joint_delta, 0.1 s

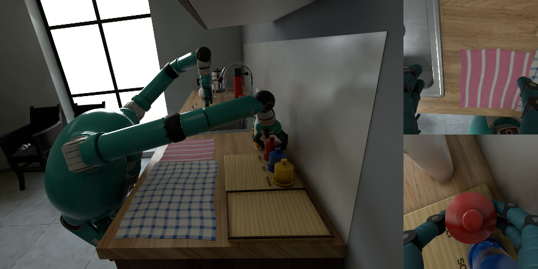R joints 127 28 -88 19 123 -77 36, 744 -43 65, 21 40 -89, 94 -34 7, 51, tips 0 -34 145, 12 33 147, -12 34 147. L joints 152 72 -96 92 -57 101 -39, 489 201 194, 0 0 -100, 0 -100 0, 126, tips 0 75 145, 12 -74 147, -12 -74 147. Torso joints 377. Base. Camera 563 -848 456, -11 92 -37, 99 7 -11

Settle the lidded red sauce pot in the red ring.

R495498502497498503497485t500511498i500492499m500491499 B500500500
